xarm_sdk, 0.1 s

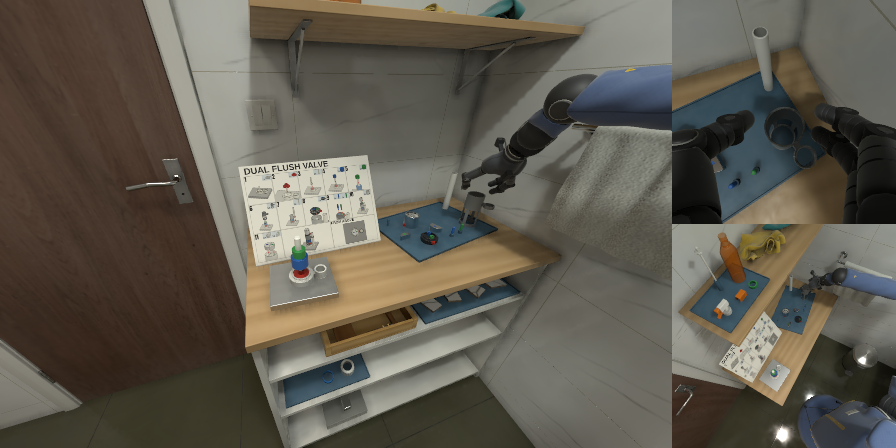R 1007 -265 165, 63 11 -77, 17 -99 0, 70, tips 0 -47 176, 15 45 178, -15 45 178. Base. Head 16 31. Camera 143 19 461, 83 24 -51, 27 -96 -1
arm.set_servo_cartesian([1006.7, -265.0, 164.6, -179.9, -39.9, 9.7])
arm.set_gripper_position(389)
arm.move_thumb(0.0, -46.9, 176.2)
arm.move_index(15.2, 45.3, 178.0)
arm.move_middle(-15.2, 45.2, 178.2)
base.move(0.0, 0.0, 0.0)
head.move(15.8, 30.6)

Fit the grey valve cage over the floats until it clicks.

arm.set_servo_cartesian([1007.2, -266.8, 146.6, -179.9, -39.9, 9.7])
arm.set_gripper_position(391)
arm.move_thumb(0.0, -47.1, 176.2)
arm.move_index(15.2, 46.0, 177.8)
arm.move_middle(-15.2, 45.6, 178.3)
base.move(0.1, -0.1, 0.0)
